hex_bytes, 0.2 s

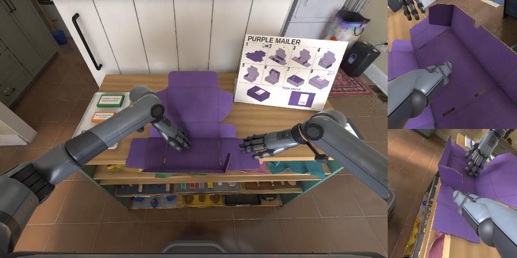R 280 575 311, 12 99 -4, -94 12 32, 28, tips 58 103 74, 33 143 96, 6 153 101, -22 144 97. L -123 596 379, -34 94 -9, -94 -34 -3, 28, tips 58 -103 74, 33 -143 96, 6 -152 102, -22 -144 97. Base. Head 0 53. Camera 1465, 0 79 61, 100 0 0

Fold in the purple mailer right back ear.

6097BA86C7DC8238DEB5A8008008008008008008008008008008008008008067FE800800800DD1800800800800800800800800800800800800800800800800800
